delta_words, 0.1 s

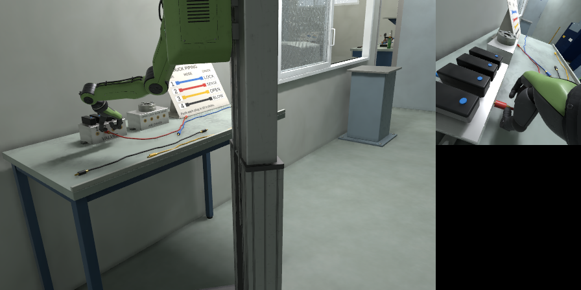R -499 435 1523, -24 96 14, 72 8 68, 14, tips 17 27 106, 17 67 107, 6 44 74, -10 40 66. Base. Camera 1343, -1 32 95, 100 4 0

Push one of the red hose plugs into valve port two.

R left 5 down 10 away 3 tipnear 1 ccw 1 tipleft 1 open 1t500500500i499500500m500500501r500500500 B500500500
